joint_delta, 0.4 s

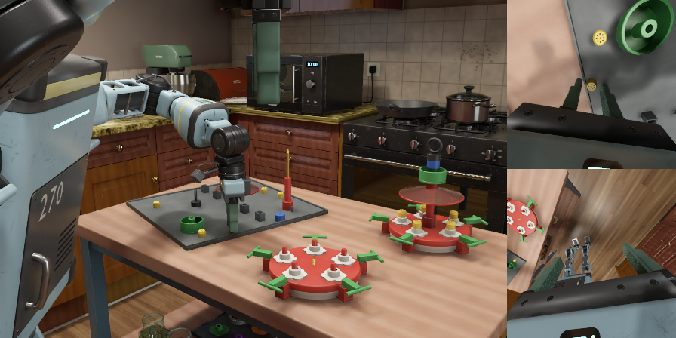R joints 140 45 -89 91 118 -115 52, 422 -265 425, 0 0 -100, 0 -100 0, 110. L joints 107 74 -111 121 81 -74 57, 365 363 34, -1 0 -100, -15 99 0, 34. Torso joints 489. Base. Camera 399 -795 473, 2 97 -25, 100 -2 -2

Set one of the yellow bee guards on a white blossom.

L491497498495493510501500 B500500500
